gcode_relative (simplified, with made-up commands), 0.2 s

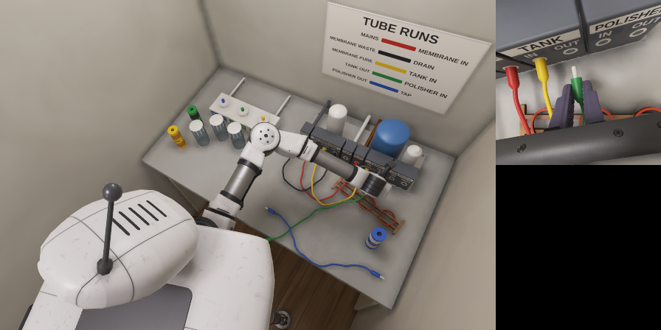R 635 -481 884, 44 -19 -88, -40 -92 -1, 13. Base. Camera 105 -271 1993, 43 22 -87, 20 -97 -15

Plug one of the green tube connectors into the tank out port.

G91 G1 X5.7 Y-2.9 Z-5.8 A0.0 B-0.5 C1.7 S0.4
